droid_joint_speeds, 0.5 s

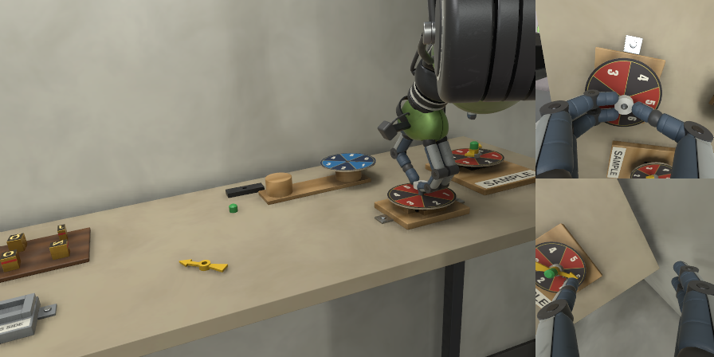R joints -1 28 63 17 -115 27, 623 -187 123, 22 0 -98, 89 -40 20, 126, tips 0 -75 146, 12 74 147, -12 74 147. L joints -33 -12 99 -29 -57 -132, 404 67 44, 0 -1 -100, 99 11 0, 15, tips 0 17 129, 12 -16 131, -12 -14 131. Torso joints 805. Camera -224 502 352, 90 -25 -35, -30 -95 -9

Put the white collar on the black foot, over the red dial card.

[0.00, 0.00, 0.00, 0.00, 0.00, 0.00, 0.00, 0.000, 0.000, 0.000, 0.000, 0.000, 0.000, 0.000, 0.000, 0.000, 0.00, 0.01, -0.06, -0.02, 0.05, 0.03, 0.99, 0.000, 0.000, 0.000, 0.000, 0.000, 0.000, 0.000, 0.000, 0.000, 0.000]
